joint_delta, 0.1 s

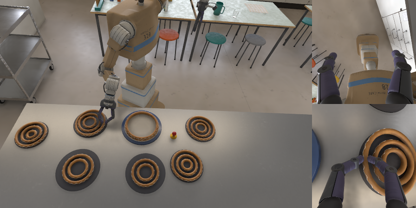R joints -24 8 50 128 24 -89 91, 119 -652 31, 7 -59 -81, -91 -36 18, 5, tips 0 -7 144, 0 14 146. L joints 155 -16 -146 62 -41 87 -95, 397 71 413, 1 0 -100, 0 -100 0, 126, tips 0 75 146, 0 -74 147. Torso joints 578. Base. Camera 606 -1122 994, -22 60 -77, 90 43 8

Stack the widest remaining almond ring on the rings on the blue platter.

R432572447513479463608495t500527483i500458472 L499500499499501500500500 B500500500
